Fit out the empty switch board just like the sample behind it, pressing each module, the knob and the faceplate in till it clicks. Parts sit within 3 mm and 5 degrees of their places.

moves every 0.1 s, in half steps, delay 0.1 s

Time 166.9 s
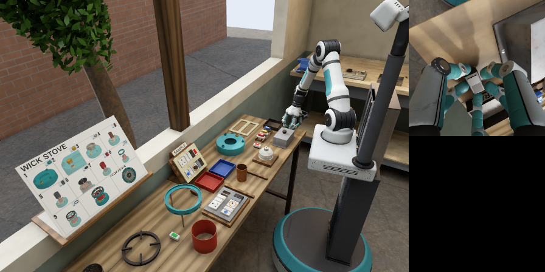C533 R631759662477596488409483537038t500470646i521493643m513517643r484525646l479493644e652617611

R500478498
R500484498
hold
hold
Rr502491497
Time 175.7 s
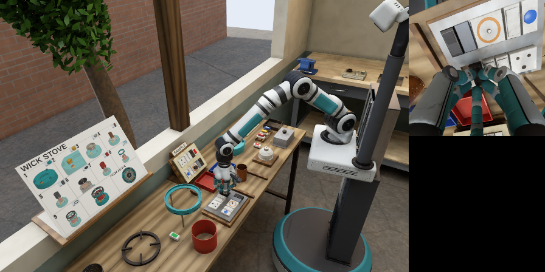C533 R513747506500600499404500528018t500484647i517495647m510514647r490515647l483495647e593627533

Rt500499500i499500500m500499500r500499500l501500500
Rt500501499i497501499m499498499r502498499l503501499
R502500500t500504498i494502497m496495497r504495497l506502497
R504506501t500507496i490503494m494492494r506492494l509503494
R504512501t500506497i492503495m495493495r505493495
R502514500t500499501i501500501m500500501r500500501l499500501
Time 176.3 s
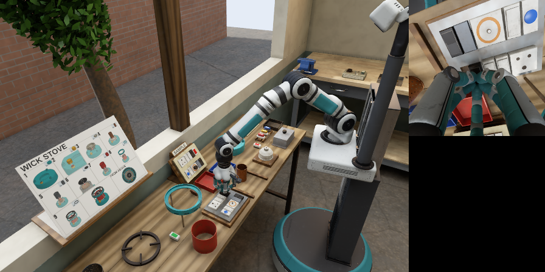C533 R513748506500600500404500528006t500488644i510496644m506508644r493509644l491497644e593627532

R502512500i501500501r499501501
R504518501t500501500i499501500m499499500r501499500l501500500
R504524501t500505497i494503496m496495496r504494496l507502496
R504528503t500506497i492503495m495493496r505493496l508503495
R504534503
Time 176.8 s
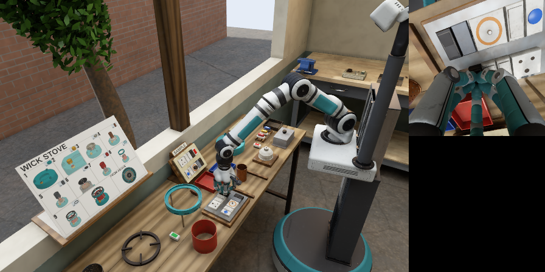C533 R513751506499600499404499528007t500487645i510496644m506508644r493509644l490496644e592629532

hold
Rm496494496
hold
hold
R504504503t500503499i495502497m497495497r504495497l505502497
R504480503500500500500t500499501i500501500m500500499r501499500l500500499
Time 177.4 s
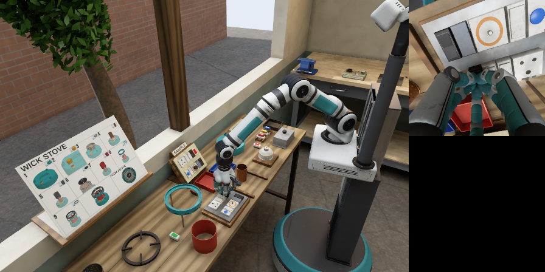C533 R513752506499600499404500528005t500489643i509497644m505508644r493509644l491497644e591630532

R505452507500500502500t500491502i508497502m506507502r495506502l491497502
R511432516t500487503i514496503m509512503r492511503l486495503
R527434543498502502500t500486502i516495502m510513503r491513502l484495503
R539442569498502502500t500487501i515495501m509512501r491512501l486495501
R548462587498502502500t500489499i512496500m507510500r493510500l488496500
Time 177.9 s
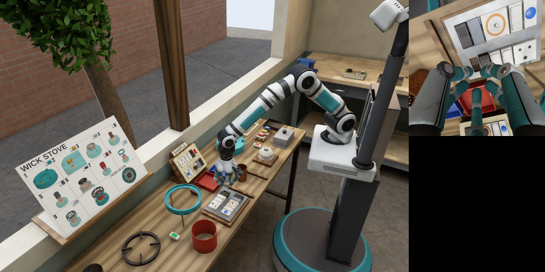C533 R515740510499600499404499529029t500477647i521493646m513518646r487518646l479493646e598621536

R553482594498502502500t500493500
R554498598498502502500t500496500
R554504598498500502500
R554506598498500502500
R554508598498502502500
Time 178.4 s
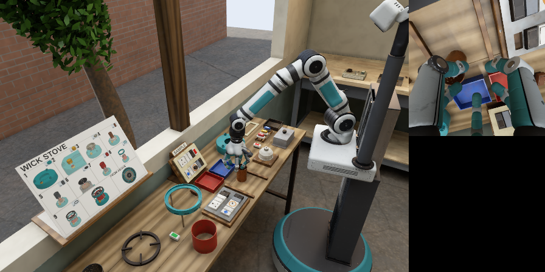C533 R530736538496600495405498530052t500465647i533489646m520528646r480528646l467489646e610610548

R554508598498502502500
R554508598498502502500
R554506598498502502500
R554506598498502502500
R556508599498502502500
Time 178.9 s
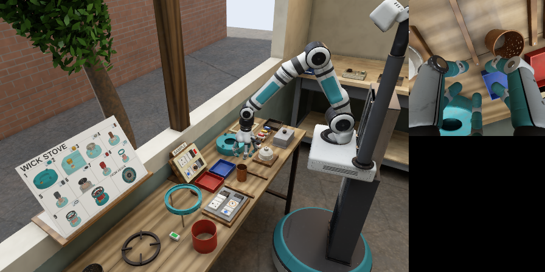C533 R544739566494600492405497532053t500465647i533489646m520528646r480528646l467489646e618605559

R554508598498502502500
R554508598498502502500
R554508598498502502500
R556510599498502502500
R554514598500502502500
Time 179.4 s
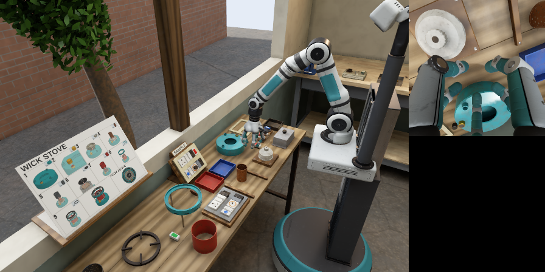C533 R558741593492599489406496533053t500465647i533489646m520528646r480528646l467489646e624604569

R551522594500502502500
R547530583
R533538558500500500500
R519542532
R508526512
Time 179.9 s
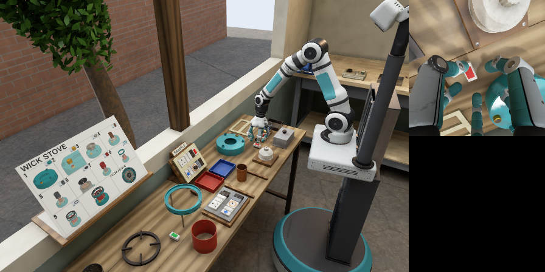C533 R569750614490599487406495534053t500465647i533489646m520528646r480528646l467489646e624607581

hold
hold
hold
hold
R500500500
hold
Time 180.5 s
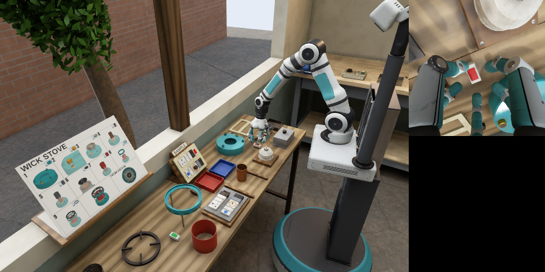C533 R570752615491599488406495534053t500465647i533489646m520528646r480528646l467489646e622609583

hold
hold
R501520496500498502500
R501538494500494502500
R501536496
R500522498500498500500
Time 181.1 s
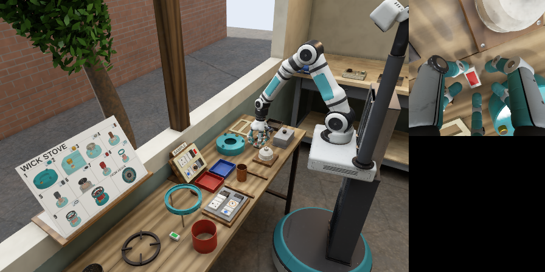C533 R570756614490599487405495532053t500465647i533489646m520528646r480528646l467489646e620611585

R502510498
R502502500
hold
Rt500502500i499500500m499499500r501499500l501501500
Rt500505500i496501500m497496500r503496500l504502500
Rt500505500
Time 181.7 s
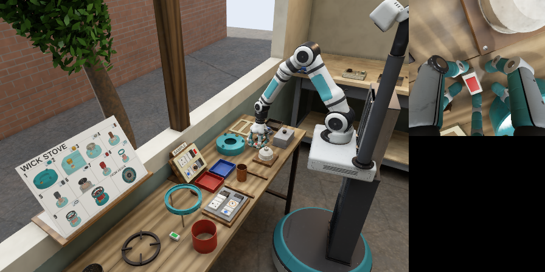C533 R569760614491599487405495531052t500466647i533489646m520528646r480528646l467489646e618612587

Ri496502500l504501500
Rt500502499i498501499m499498499r502498499l502500499
Rt500505498i495502498m496495498r504494497l506502498
Rt500506497i493502497m496494497r505492496l507502497
R502494500t500507497m496494497r505491496l507502497
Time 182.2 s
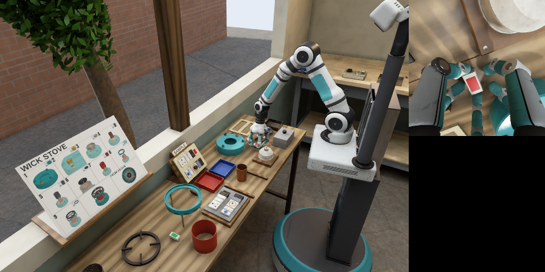C533 R569760614491599487405495531043t500470646i528491645m517523646r483525646l472491645e618612587

R502488500i496501499
R502480500t500506498l502501499
R502478498r503491497
R502484498
hold
